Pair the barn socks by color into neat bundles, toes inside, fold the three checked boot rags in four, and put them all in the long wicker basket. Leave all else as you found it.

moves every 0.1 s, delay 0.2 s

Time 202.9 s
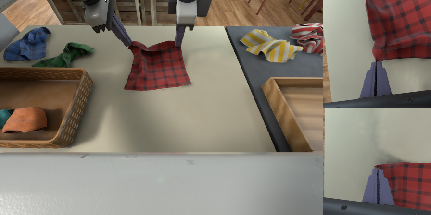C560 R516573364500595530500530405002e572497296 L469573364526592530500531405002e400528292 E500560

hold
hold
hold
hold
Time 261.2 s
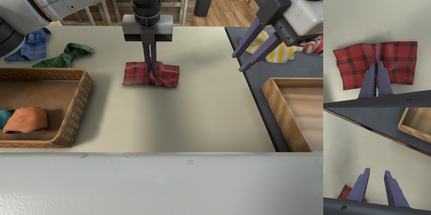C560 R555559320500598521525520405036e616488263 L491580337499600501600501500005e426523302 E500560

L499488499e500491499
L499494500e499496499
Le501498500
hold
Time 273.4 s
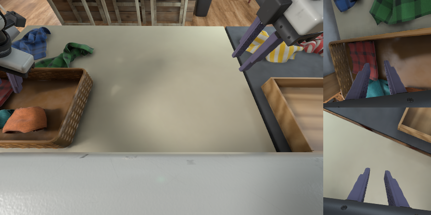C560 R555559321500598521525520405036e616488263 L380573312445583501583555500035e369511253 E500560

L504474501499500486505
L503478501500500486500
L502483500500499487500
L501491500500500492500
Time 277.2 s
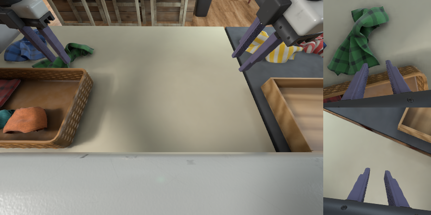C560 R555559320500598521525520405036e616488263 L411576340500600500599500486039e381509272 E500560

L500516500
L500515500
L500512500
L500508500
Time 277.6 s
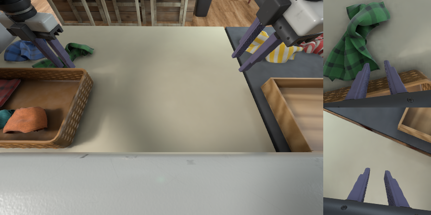C560 R555559320500598521525520405036e616488263 L411584340500600500599500486036e380512272 E500560

hold
L500501500
hold
hold
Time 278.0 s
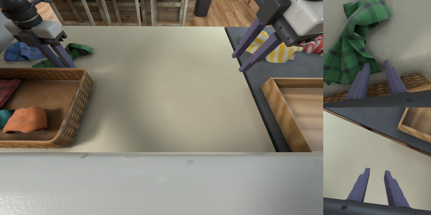C560 R555559320500598521525520405036e616488263 L411587340500600500599500486036e380513272 E500560

hold
L500501500
L500501500500500500494
L499501500
L498501500500500500488
L497501500
L497501500500499500483
L497501501
L496501501500500500493
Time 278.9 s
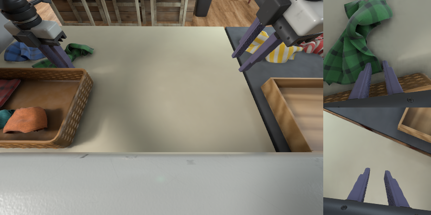C560 R555559321500598521525520405036e616488263 L410587341500600500599500486019e380513272 E500560

L496501500
L496501500500500500494
L496501501500500500494
L496501501
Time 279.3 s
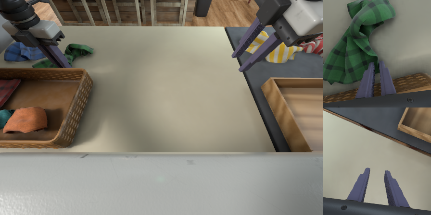C560 R555559321500598521525520405036e616488263 L409587341500600500599500486004e379513272 E500560

L497501500500500500495
L499497501
L501492502
L502485503
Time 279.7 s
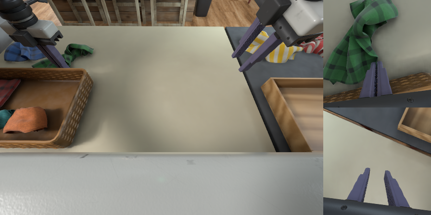C560 R555559321500598521525520405036e616488263 L407587341500600500599500486003e379513272 E500560

L502480503e504489501
L503479503
L502482503
L501488502
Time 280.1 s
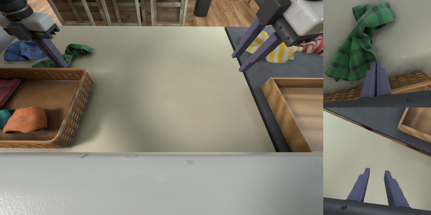C560 R555559320500598521525520405036e616488263 L408580342500600500599500486002e381510272 E500560

hold
hold
hold
L500491503502505500500
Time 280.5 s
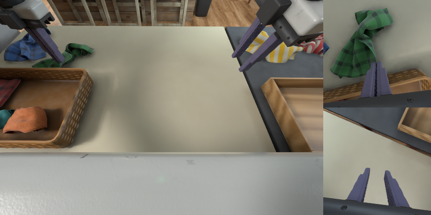C560 R555559321500598521525520405036e616488263 L408576343500600500599500486002e382509273 E500560

L501480507505510501500
L502470510506511501500
L502464512506511501500
L502459513506512501500e507485501
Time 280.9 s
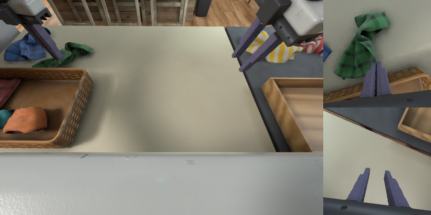C560 R555559321500598521525520405036e616488263 L409570345499600505597502477002e382507272 E500560

L502458512505512501500e509483501
L503458511505511501500
R500500500 L504459509506511502500
L507461506507512503500
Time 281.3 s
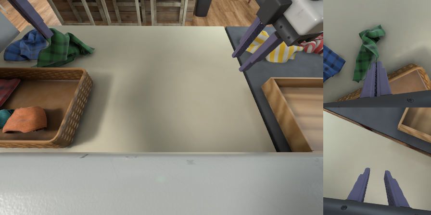C560 R555558321500598521525520405036e616488263 L410552350500599513592506461002e385500272 E500560

L511463503507513503500
L516464502506513504500
L519464502506513504500e509483498
L521465502507513504500e509483498
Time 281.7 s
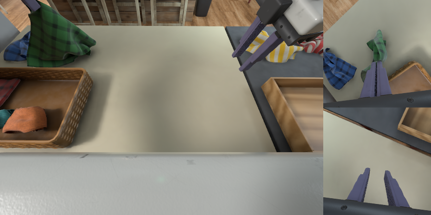C560 R555558320500598521525520405036e616488263 L414534352499597523583514445002e388495272 E500560

L523466501507513504500e509485498
L523469501507513504500e510487499
L524471500506514504500
L526475498505513504500
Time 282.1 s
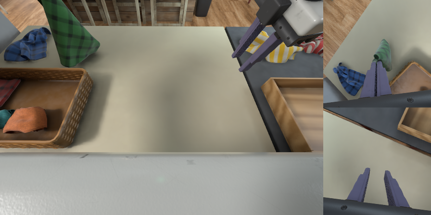C560 R555559320500598521525520405036e616488263 L423520353498594533569525432002e392488271 E500560

L529479495505512505500
L531482492505513506500
L532483490505513506500
L533484489504512505500e511487498
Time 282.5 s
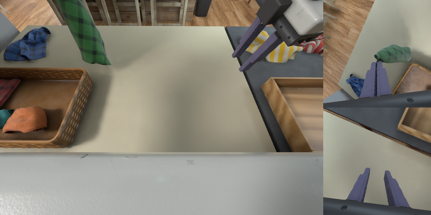C560 R555559320500598521525520405036e616488263 L435509351499591541552536423002e397483271 E500560

L533485489504512505500
L532487488504513506500
L529490488504512506500
L527493489504510505500
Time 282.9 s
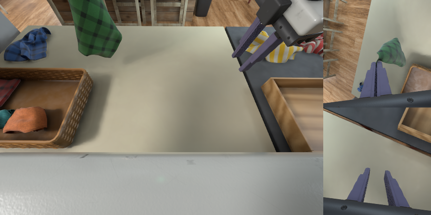C560 R555559320500598521525520405036e616488263 L449502347499588547533545417002e401478271 E500560

L525495489503508504500
L524496489503507504500e510491497
L524497488503507504500
L522497488502507504500
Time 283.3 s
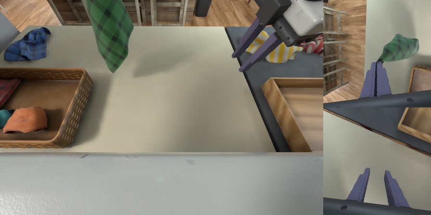C560 R555559320500598521525520405036e616488263 L461499342499585552518552416002e406475270 E500560

L520497490502507504500
L516498492503507504500
L512499494503507504500
L506499496
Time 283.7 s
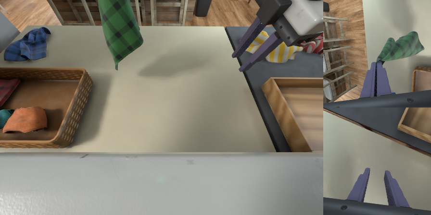C560 R555559320500598521525520405036e616488263 L471498337499583556506556417002e409473270 E500560

hold
L500500500
hold
hold
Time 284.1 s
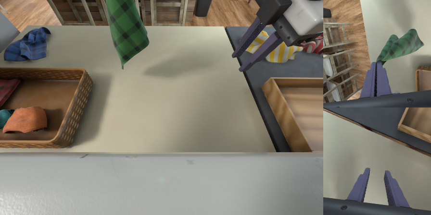C560 R555559320500598521525520405036e616488263 L473497335500582557500557418002e410472270 E500560

hold
hold
hold
hold
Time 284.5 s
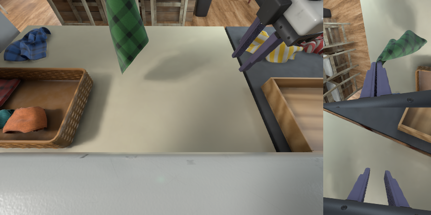C560 R555559320500598521525520405036e616488263 L473497336500582557500557418002e410472270 E500560

hold
hold
hold
hold
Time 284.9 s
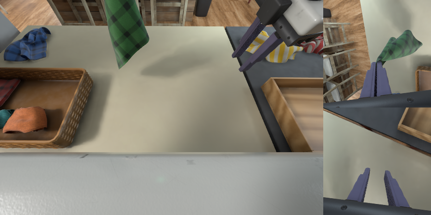C560 R555559320500598521525520405036e616488263 L473497336500582557500557418002e410472270 E500560

hold
hold
hold
hold
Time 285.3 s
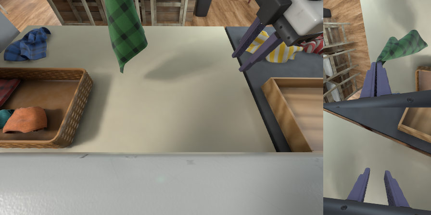C560 R555559320500598521525520405036e616488263 L473497336500582557500557418002e410472270 E500560

hold
hold
hold
hold
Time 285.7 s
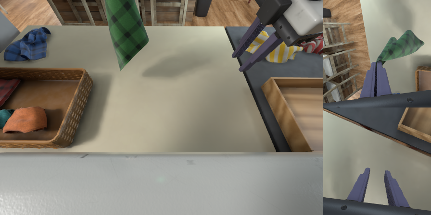C560 R555559320500598521525520405036e616488263 L473497336500582557500557418002e410472270 E500560

hold
hold
hold
hold
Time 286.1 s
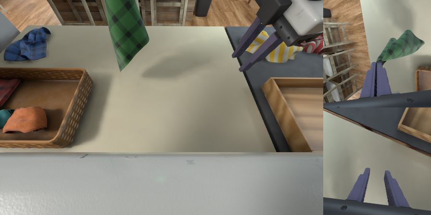C560 R555559320500598521525520405036e616488263 L473497336500582557500557418002e410472270 E500560

hold
hold
hold
hold
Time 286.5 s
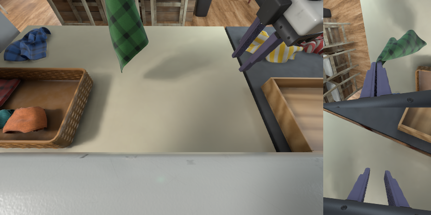C560 R555559320500598521525520405036e616488263 L473497336500582557500557418002e410472270 E500560

hold
hold
hold
hold
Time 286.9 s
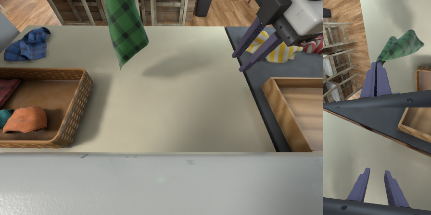C560 R555559320500598521525520405036e616488263 L473497336500582557500557418002e410472270 E500560

hold
hold
hold
hold
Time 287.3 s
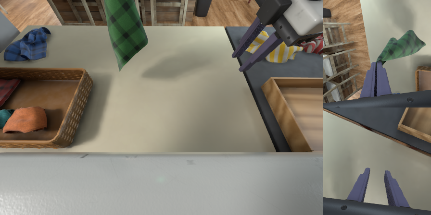C560 R555559320500598521525520405036e616488263 L473497336500582557500557418002e410472270 E500560

hold
hold
hold
hold
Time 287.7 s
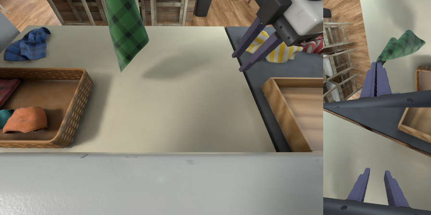C560 R555559320500598521525520405036e616488263 L473497336500582557500557418002e410472270 E500560

hold
hold
hold
hold
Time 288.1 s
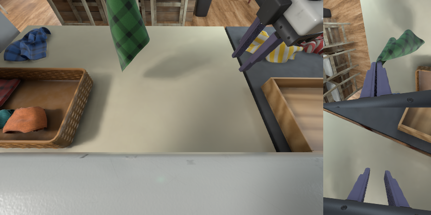C560 R555559320500598521525520405036e616488263 L473497336500582557500557418002e410472270 E500560

hold
hold
hold
hold
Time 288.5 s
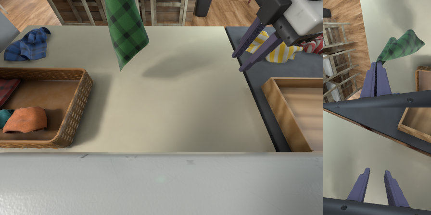C560 R555559320500598521525520405036e616488263 L473497336500582557500557418002e410472270 E500560

hold
hold
L502500501500494496500
L503500502499489491500
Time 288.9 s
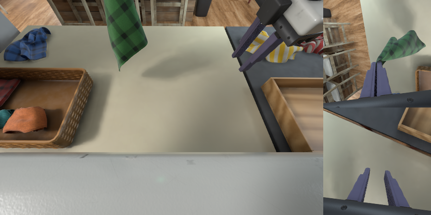C560 R555559320500598521525520405036e616488263 L473497336500582557500557418002e410472270 E500560

L504500503498487489500
L504500504498487489500
L505500504498486489500e505497500
L505500505498486489500
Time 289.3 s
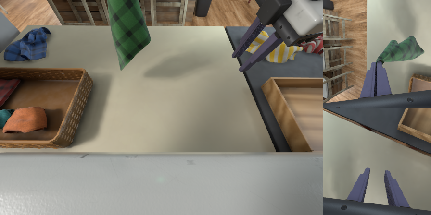C560 R555559320500598521525520405036e616488263 L475497337502583555524554419002e411472271 E500560

L506500505499487489500
L506500506499487489500
L507500506498486489500
R500500500500500501500 L507500506498486489500
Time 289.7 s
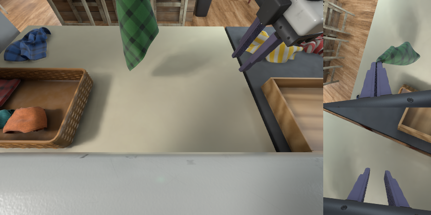C560 R555559320500598521525520405036e616488263 L477498339504584554548546425002e413472272 E500560

R497499501500503505500 L507500506498487489500
R494499501501507509503 L507500506498487489500
R492498502501508511500 L507500505498486489500e506498500
R490498502501508512504 L507500505499486489500e505497499
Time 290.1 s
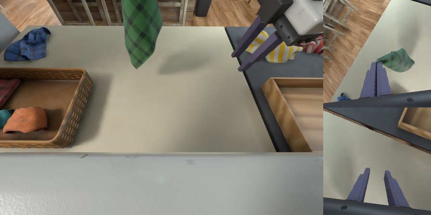C560 R554559321494597522519522404036e618490262 L480498342508585552569533436002e416472273 E500560

R488497502501509512500 L506499505499487489500
R486497503501509511500 L505500506498487489500
R485497504502508511500e504503495 L505500506497486490500
R484497504502508512503 L505500505497486490500
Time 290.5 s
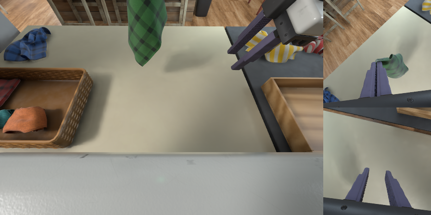C560 R548557322480595525502526403040e621493260 L483497344511585552586519452002e417472274 E500560

R483496503501508512500 L506500505497486490500
R481496503501508512500 L505500506496486491500
R481496504501508512500 L505500507496486491500
R481496504501508512503 L506500506497486490500
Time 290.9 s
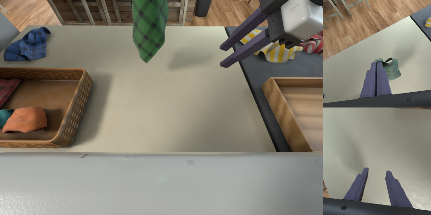C560 R541556323467590530485526405043e623495258 L485497347512586550596503471002e421472275 E500560

R480496504501508511500 L505500506497486490500
R480496504502508511500 L505500506497486490500e506498501
R480496504502508512500 L505500506496486490500e506498500
R481496504501508512504 L505499505496487490500
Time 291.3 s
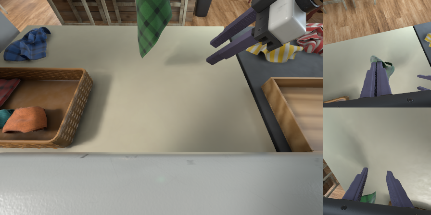C560 R532554325457583536469524408046e624496259 L487498349514587548599488493002e424472276 E500560

R481496505501508512500 L504500505497486490500
R482496505502509512500e498497500 L504500505497486490500
R483497503502509511500 L504500504496486491500
R483496503501508511503 L503500504496486491500
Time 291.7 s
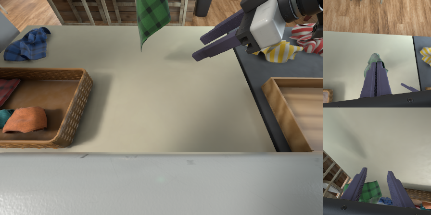C560 R524552327448573544453519414050e623496259 L489497352518587547595473514002e425472277 E500560

R484497504501508512500e500505505 L502500504497486490500
R486497503501508512500e502511506 L501500502497487491500
R488497502501508512500 L501500501498492494500
R489498502501508512503
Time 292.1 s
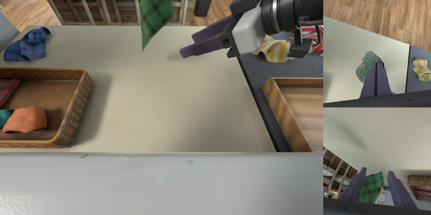C560 R517551329442563552441511420053e623497261 L490498353520587546585462535002e426472277 E500560

R491498502502508512500 L500500500
R493498502502508511500
R496498501501505507500
hold
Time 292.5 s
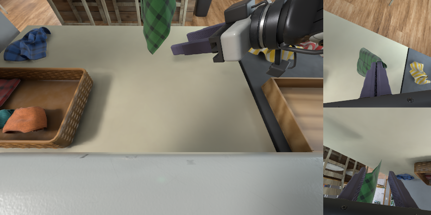C560 R513550329439551560430502428056e624503264 L490497353521586546584460537002e426472278 E500560

hold
hold
hold
hold
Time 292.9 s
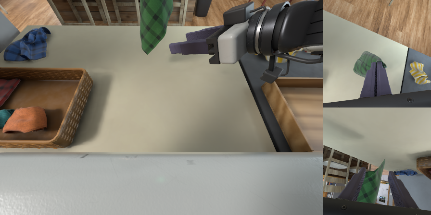C560 R512550329439550561429500429056e624504264 L490497353521586546584460537002e426472278 E500560

hold
hold
hold
hold
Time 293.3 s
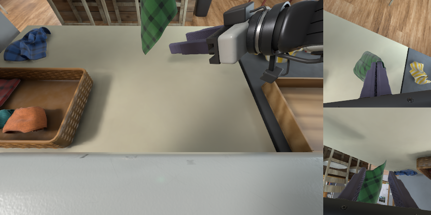C560 R512550329439550561429500429056e624504264 L490497353521586546584460537002e426472278 E500560

hold
hold
hold
hold
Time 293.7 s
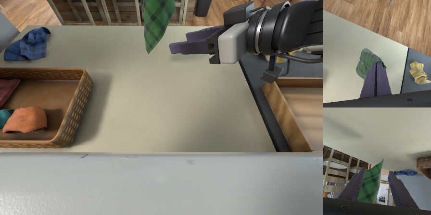C560 R512550329439550561429500429056e624504264 L490497353521586546584460537002e426472278 E500560

hold
hold
hold
hold
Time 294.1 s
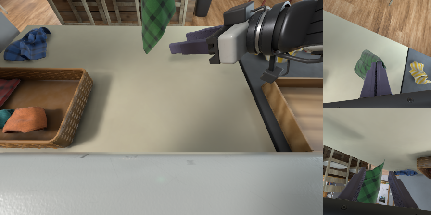C560 R512550329439550561429500429056e624504264 L490497353521586546584460537002e426472278 E500560

hold
hold
hold
hold
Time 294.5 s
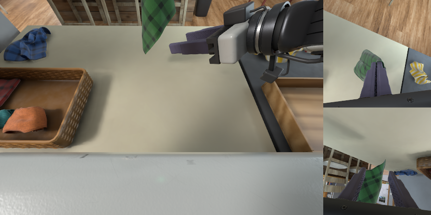C560 R512550329439550561429500429056e624504264 L490497353521586546584460537002e426472278 E500560

hold
hold
hold
hold
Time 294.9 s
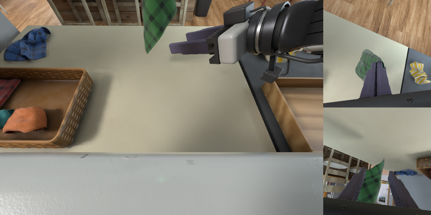C560 R512550329439550561429500429056e624504264 L490497353521586546584460537002e426472278 E500560

hold
hold
hold
hold
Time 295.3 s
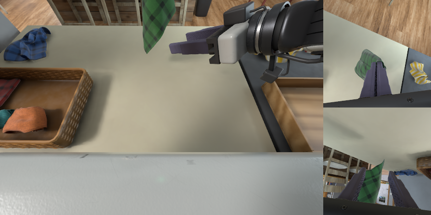C560 R512550329439550561429500429056e624504264 L490497353521586546584460537002e426472278 E500560

hold
hold
L499500498495496498500
L497501496490492496500
L495502495488490495500
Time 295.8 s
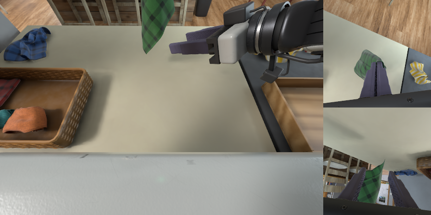C560 R512550329439550561429500429056e624504264 L490497353521587544582460540002e427472278 E500560

L494502493488490494500
L493502492488491494500
R500500500 L493503491488491495500
L493504490488491495500
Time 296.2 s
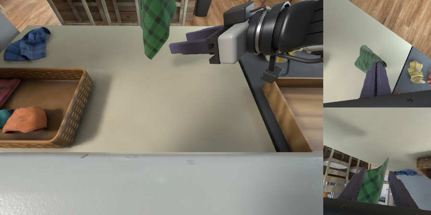C560 R512550329439550561429500429056e624504264 L488498350524592531572462558002e430474280 E500560

L492503489488490495500
R500501500500496500500 L490503488488490495500e494501500
R500501499500492500500 L490504488488491495500e492502500
R499501499500490501500 L490504488488491495500e490504501
